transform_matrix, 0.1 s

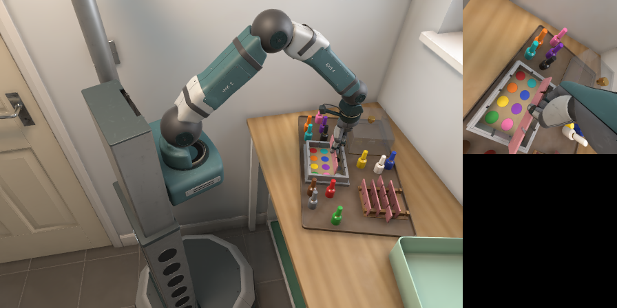R 546 -165 84, -38 -41 -83, 66 50 -56, 0, tips 36 53 117, 21 47 120, 5 40 64. Base. Camera -179 -677 908, 36 61 -71, 85 -52 -2
matrix: -0.644 0.661 -0.384 0.546 0.761 0.502 -0.412 -0.165 -0.080 -0.558 -0.826 0.084; gripper: 0.000; thumb: 0.036 0.053 0.117; index: 0.021 0.047 0.120; middle: 0.005 0.040 0.064
base: 0.000 0.000 0.000

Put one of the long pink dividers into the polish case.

matrix: -0.644 0.661 -0.384 0.547 0.761 0.501 -0.413 -0.165 -0.080 -0.558 -0.826 0.080; thumb: 0.025 0.055 0.117; index: 0.021 0.046 0.120
